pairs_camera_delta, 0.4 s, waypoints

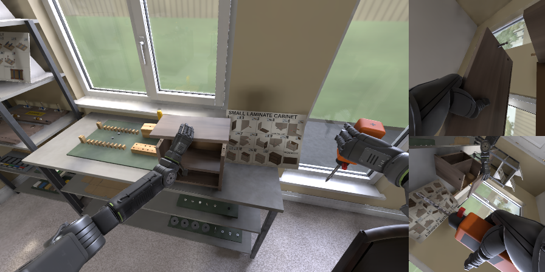R 363 12 428, 44 -40 81, -90 -24 37, 38, tips 5 2 106, 17 61 109, 3 45 101, -10 45 98, -27 63 93. L -64 -24 710, 8 -66 75, -59 58 57, 1, tips 28 -33 102, 17 -51 107, 3 -41 102, -11 -52 103, -23 -53 92. Base. Head 12 38. Camera 1482, 0 -79 -62

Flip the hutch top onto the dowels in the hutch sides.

R: position x=+0 y=+0 z=-1 rotation rx=+0.2 ry=+0.1 rz=+0.3 grip=-14 thumb thumb_x=-2 thumb_y=+19 thumb_z=+1 index index_x=-1 index_y=-19 index_z=-3 middle middle_x=+1 middle_y=-11 middle_z=-7 ring ring_x=+1 ring_y=-9 ring_z=-5 little little_x=+0 little_y=-1 little_z=+0 | L: position x=+0 y=+0 z=-1 rotation rx=+0.3 ry=-0.2 rz=+0.2 grip=-1 thumb thumb_x=-7 thumb_y=-41 thumb_z=-32 index index_x=-2 index_y=+35 index_z=-20 middle middle_x=+2 middle_y=+8 middle_z=-5 ring ring_x=+0 ring_y=-1 ring_z=+0 little little_x=+0 little_y=+0 little_z=+0 | base forward=+0 left=+0 turn_left=+0.0
